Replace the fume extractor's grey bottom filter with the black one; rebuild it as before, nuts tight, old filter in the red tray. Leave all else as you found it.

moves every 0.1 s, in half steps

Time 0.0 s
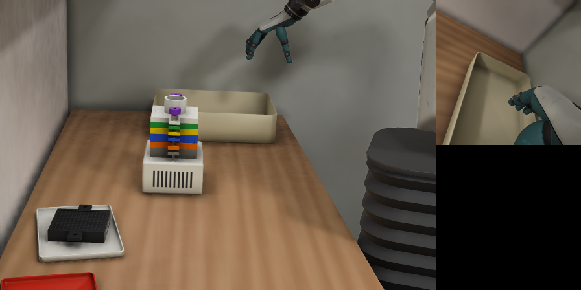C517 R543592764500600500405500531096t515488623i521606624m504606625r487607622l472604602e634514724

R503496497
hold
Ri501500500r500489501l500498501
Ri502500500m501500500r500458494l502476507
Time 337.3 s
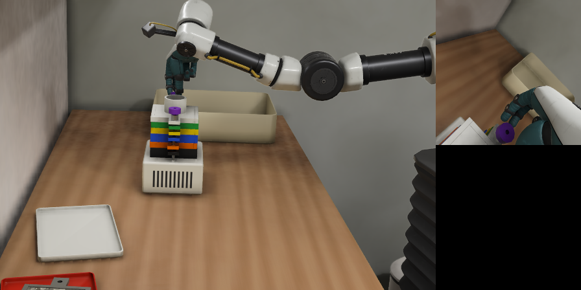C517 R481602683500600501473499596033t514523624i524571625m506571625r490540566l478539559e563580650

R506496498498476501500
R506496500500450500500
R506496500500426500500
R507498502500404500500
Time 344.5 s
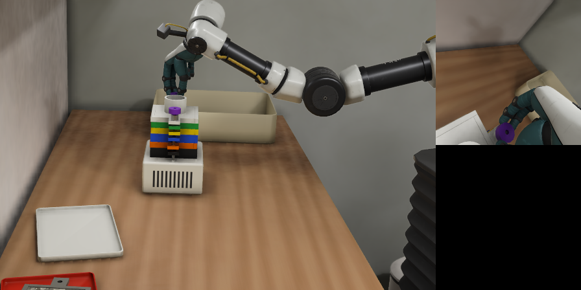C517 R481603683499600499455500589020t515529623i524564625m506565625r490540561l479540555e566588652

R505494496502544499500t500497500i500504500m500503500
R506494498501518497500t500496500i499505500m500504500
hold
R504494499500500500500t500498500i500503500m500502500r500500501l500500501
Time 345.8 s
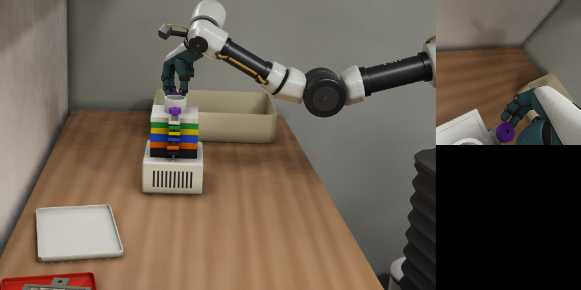C517 R481602683500600500439500579032t515523624i524571625m506570625r490540566l478539559e567592654

R504496500500384500500
R504496500500378500500
R504494500500376500500
R504494500498378501500
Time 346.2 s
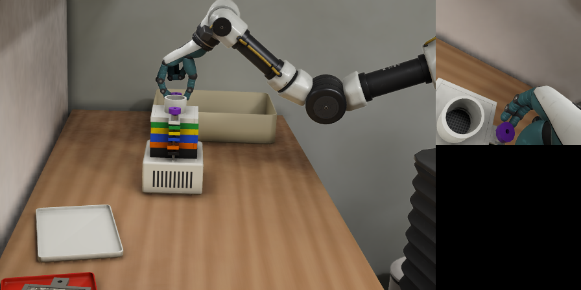C517 R481603683501600501401501510032t515523624i524571625m506570625r490540566l478539559e571597669

R503494501498386501500t500505500i500495500m500495500
R502494499498406501500
R502496499498434501500t500505500i500495500m500495500
R503496497498474501500
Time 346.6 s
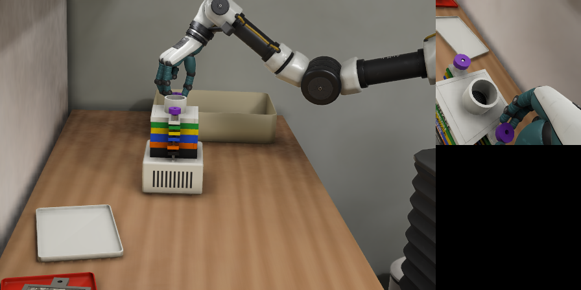C517 R481602684500600500415500447024t515528625i524567626m506566625r490540566l478539559e569587677

R506496498498518501500t500504499i499497499m500498499
R506496498500560500500t501511497i499495498m500496498r500500497l501501498
R505496496500590500500t501510497
R504496494500610500500t502511497i499494499m500494498r500500497l501501497
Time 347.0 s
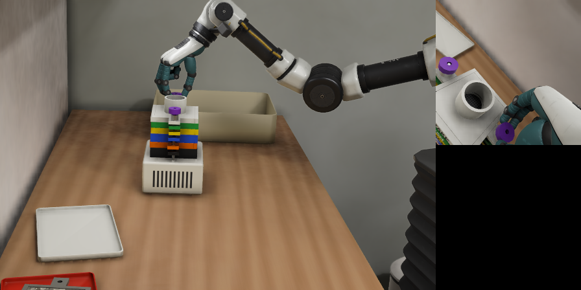C517 R481603683500600500403500476021t515530624i524566625m506566625r490540563l479540558e571594675

R502496495500618500500t502512496i499493498m500493497r500500497
R502494495500620500500t502514496i499491498m500492497l500500498
R502494495502620499500t502516495i498490497m500491496r500500497l500500498
R502494495502620499500t503518494i498489497m500490496r500500497l500500498
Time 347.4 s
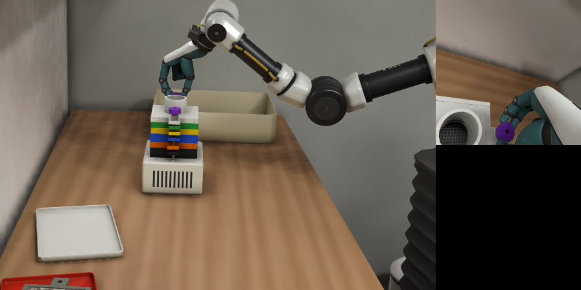C517 R481603683500600499416500554020t515531624i524566625m506565625r490540561l479540555e569596661

R500494496502614499500t502512496i499493498m500493497r500500499
R501494497502596499500t500503500i500498500m500499500r500500501l500500501
R503494497502568499500t500498500i500502500m500502500
R503494497502528499500t500497500i500504500m500504500
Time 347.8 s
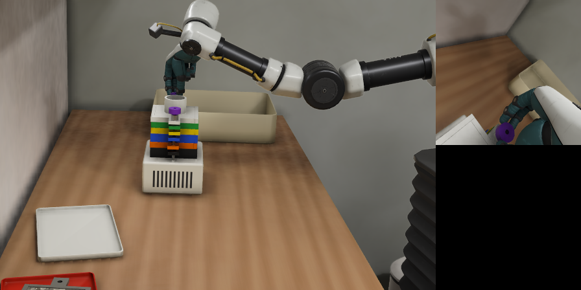C517 R481603683499600500466500594022t514529624i524566625m506566625r490540560l478540555e564584651

R504496499501488497500t501497500i500504500m500504500
R504496499499450498500
R506496500500424500500t500497500m500501500r500500501
R507496502500402500500t500497500r500500502l500500502
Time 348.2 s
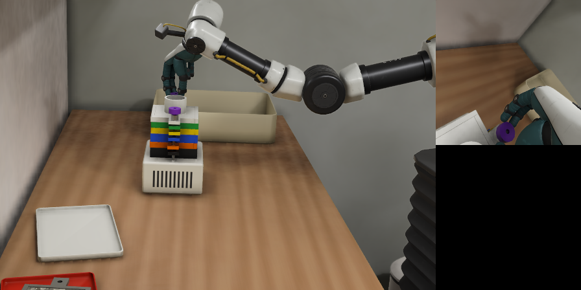C517 R481603683500600500444501583029t515527624i524570625m506570625r490540561l478540555e566590654

R504496500500390500500t500497500r500501503l501499503
R504496500500382500500r500501503
R504496500498380501500m500501500r500500502l501499502
R503496501498378501500r500500502l500500502
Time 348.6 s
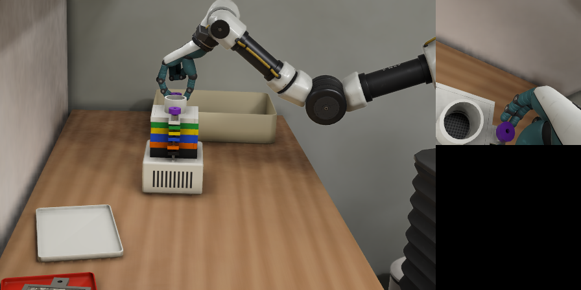C517 R481603683501600500402501519031t515524624i524570625m506570625r490541564l479539558e571597668

R503494501498380501500t500504500i500495500m500496500r500500502
R502494499498396501500
R502494499498418501500i500495500
R503494497498460501500t500503501i500499500m500496501
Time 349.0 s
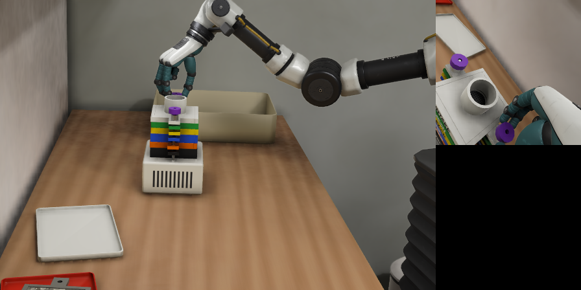C517 R481603684501600501413501450024t515527624i524567626m506567625r490540566l479539560e569588677

R506494498498500501500t500503500m500496500
R506496498498546501500t500504500m500499500
R506498498500580500500t501505498i499495499m500497498r500500499l500500499
R505496496500604500500t502512497i498491498m500493497r500500497l500500497
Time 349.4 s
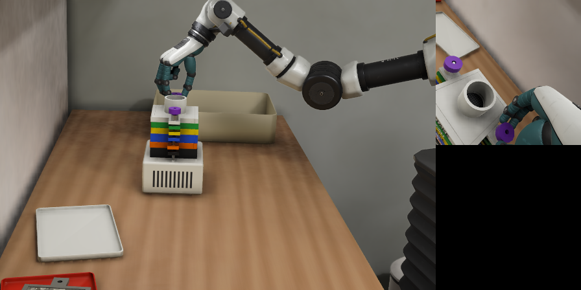C517 R481602683500600500408500462023t514529624i524567626m506566626r490540566l479539560e571592676

R502496495500614500500t503519493i498487496m499488495l501500497
R502496495500620500500t503519493i498487496m499488495r500500497
R502496495502624499500t503520493i498487496m499488495r500500497l501501498
R502494495502622499500l500500498
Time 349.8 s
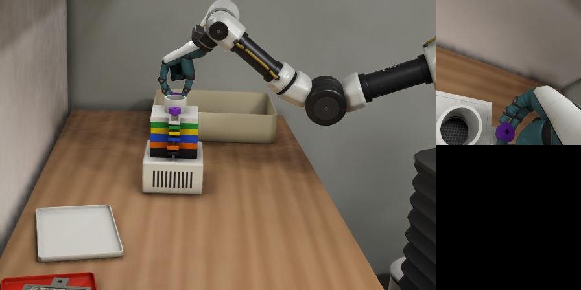C517 R481603683500600499407500538019t515531623i524565625m506565625r491540563l479539557e570597662

R502494495502616499500t502517495i499489497m500490497l500500498
R503494497502602499500t501507498i500495499m500496499r499500500l500499500
R503494497502584499500t500499500i500501500m500501500r500500501l500500502
Rt500497500i499503500m500503500l500500502
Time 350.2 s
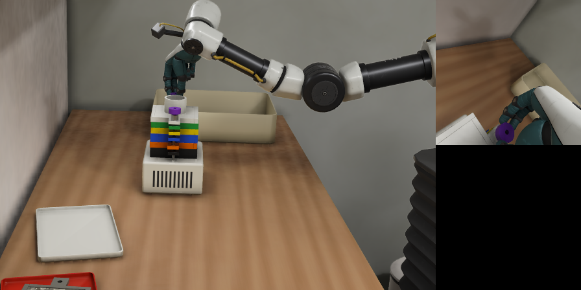C517 R481603683499600499463500593021t514530624i524565626m506565625r490540561l479539556e565585651

R505496496501504497500t500496500i499505500m500504500
R506496498499462498500
R504496500500434500500i500502500
R504496500500412500500
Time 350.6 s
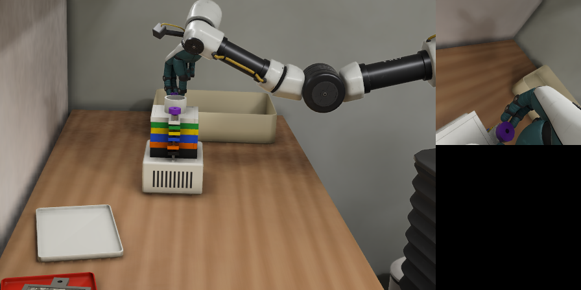C517 R481603683500600499449501586029t514526624i523570626m506569625r491540562l479539557e566589653

R504496500500394500500r500500501
R504496500500382500500t501498500m500501500r500500502l500500501
R504496500501378502500l500500502
R504496500499378503500r500500502
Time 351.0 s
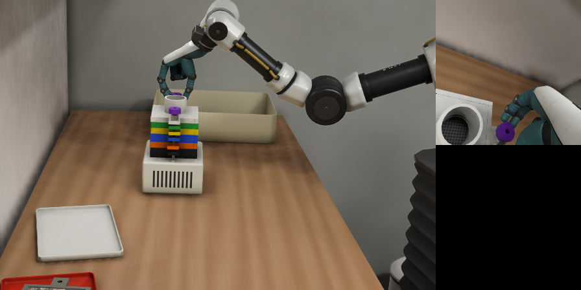C517 R481603683501600500404501527030t515525624i524570626m506570625r491540564l479539558e570597666

R503494501498378501500t500499501r499500502
R503494501498390501500t500503501i500494500m501495500r499500502l500500501
R502494499498406501500
R504496499498440501500t500505500i500494500m500495500r500500501
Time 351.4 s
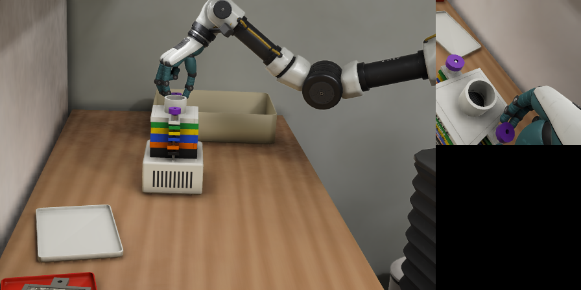C517 R481603683500600501408500460028t515525625i524568626m506568626r490540565l478539559e570589677

R504494499498484501500t500502499i500498499m500499499
R506496498500528500500t501507498i499496498m500497498r500500499
R506496498500568500500t501514496i499492497m500494497r500500497l501500498
R505496496500596500500t502521493i498488497m499489496
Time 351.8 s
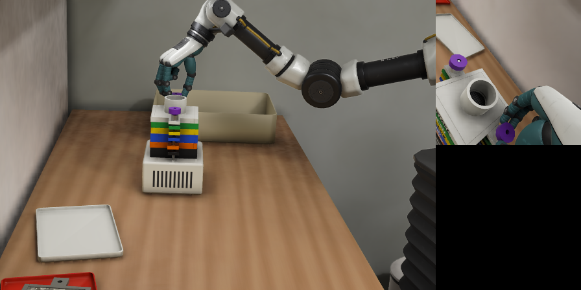C517 R481603683500600500407500463021t515530624i524566625m506566625r490540565l478539559e571592676

R505494496500612500500r500500497l501501497
R502494495500618500500i498488497r500500497
R502494495500622500500i498487496l501500498
R503494497500620500500m500490496r500500497l500500498
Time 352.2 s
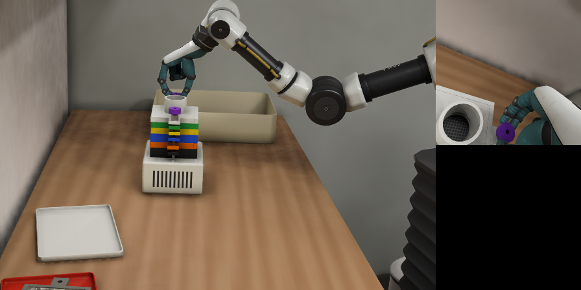C517 R481603683500600499408500540019t514531623i524565626m506565625r490540561l479540556e570597664

R503494497502618499500l500500498
R503494497501608497500t502511497i499493498m500494498r500500499l500500499
R503494497501592497500t500501500i500499500m500499500r500500501l500500501
R503494497502566499500t500498500i500502500m500502500
